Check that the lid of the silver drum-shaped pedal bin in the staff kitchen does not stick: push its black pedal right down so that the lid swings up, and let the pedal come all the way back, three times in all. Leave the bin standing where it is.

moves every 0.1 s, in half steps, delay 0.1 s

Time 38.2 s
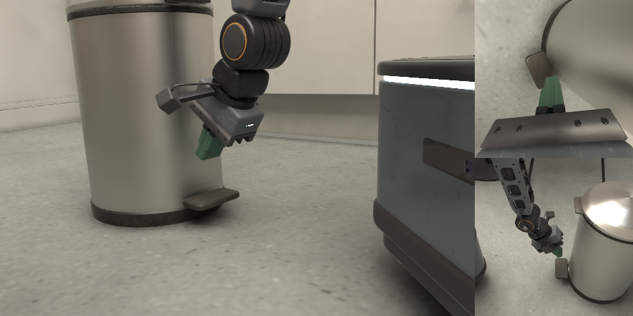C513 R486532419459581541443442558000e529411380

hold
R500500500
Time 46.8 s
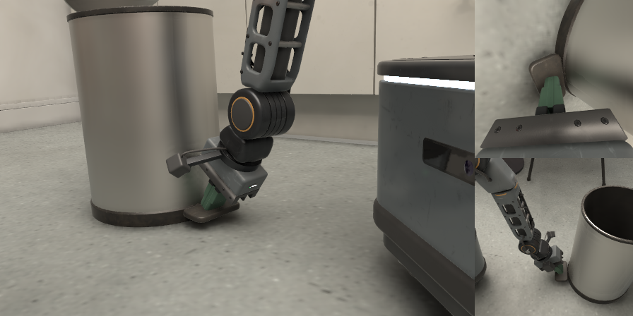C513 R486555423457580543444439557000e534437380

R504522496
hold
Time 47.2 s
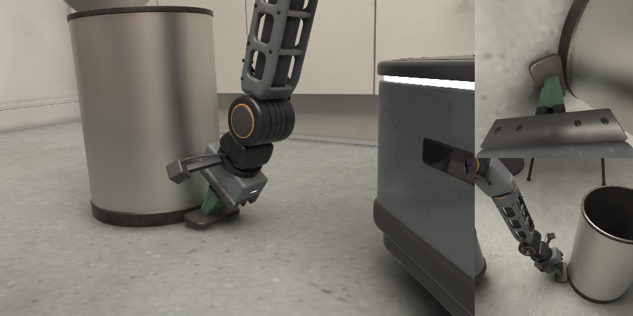C513 R486556423457579543444439557000e534439379

hold
R504504496
R504494496
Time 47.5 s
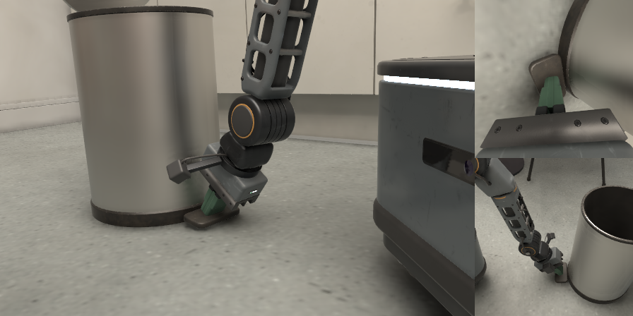C513 R486556423457579543444439557000e534439380

R504484496
R500472500
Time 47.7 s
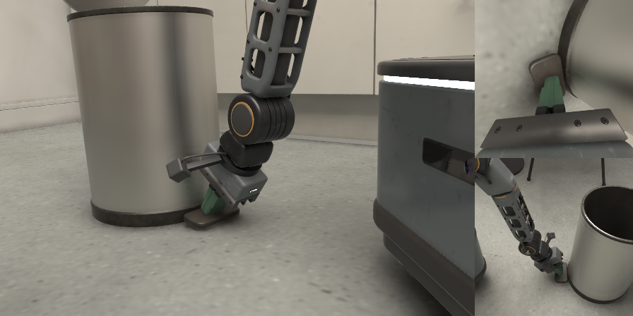C513 R487556423458580543444440557000e534438380

R498470502
R498472502
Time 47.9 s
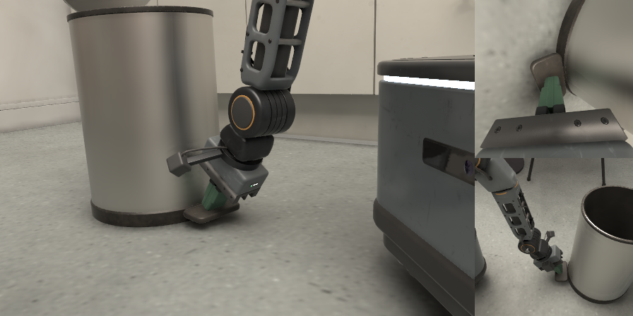C513 R487552423458580543444440557000e533433381

R498478500
R498482500
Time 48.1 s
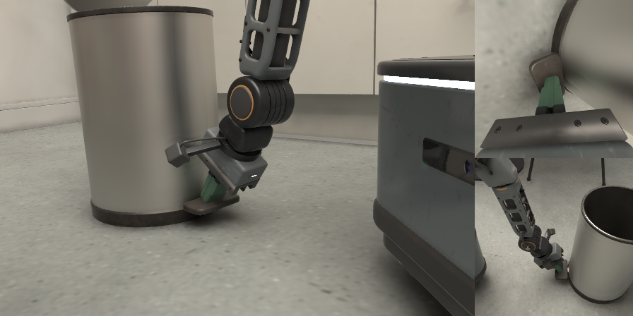C513 R487550423458580543444440557000e532431381

R500486500
R500490502
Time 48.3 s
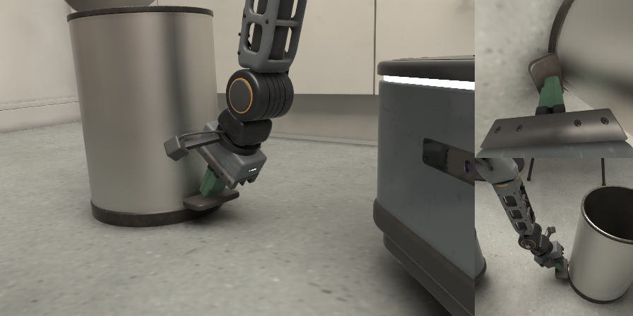C513 R487548423458580543444440557000e532429381

R500496502
hold
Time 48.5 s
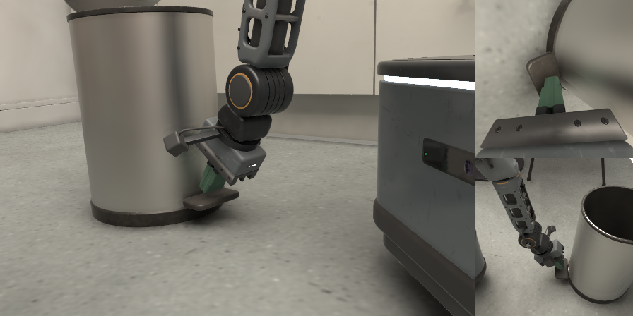C513 R486547423458580543444440557000e532428381

hold
R505490494500500500540
